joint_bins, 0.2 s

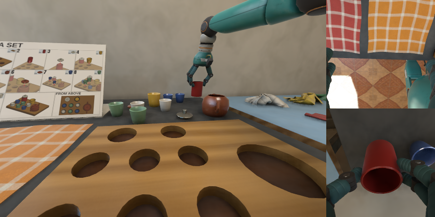R joints 114 48 -71 44 85 -81 -69, 745 -248 904, 26 1 -97, -1 100 1, 47, tips 0 -32 145, 12 30 147, -12 33 146. L joints 78 132 -24 124 -46 98 -57, 300 367 1068, 0 0 -100, 0 -100 0, 126, tips 0 75 145, 12 -74 147, -12 -74 147. Torso joints 377. Base. Head -6 17. Camera 187 -9 945, 95 -10 -29, -10 -100 0

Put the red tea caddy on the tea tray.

135 136 132 143 129 117 133 65 128 128 128 128 128 128 128 128 128 128 128 128 128 128 128 128 255 128 128 128 128 128 128 128 128 128 128 128 128 128 128 128
